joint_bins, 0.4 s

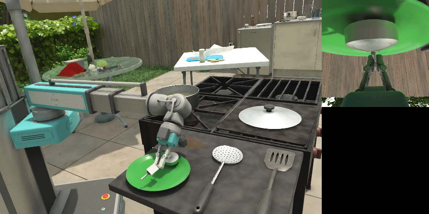R joints 34 88 125 -45 -94 -86, 539 -490 798, -46 -55 -70, 77 -64 0, 4. Torso joints 435. Camera 541 -1125 1219, 3 94 -35, 99 -8 -11

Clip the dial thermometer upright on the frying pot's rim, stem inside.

128 128 128 128 128 128 0 161
